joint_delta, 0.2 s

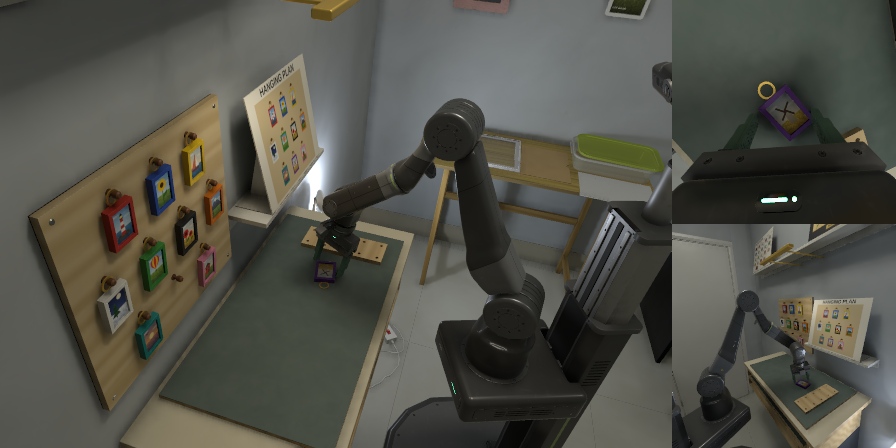R joints 33 37 93 13 41 -89, 458 -290 54, 23 4 -97, 71 -69 14, 77. Torso joints 419. Base. Camera 574 741 953, -10 -80 -59, -100 8 6

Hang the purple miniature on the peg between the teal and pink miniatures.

R489506489467524450500
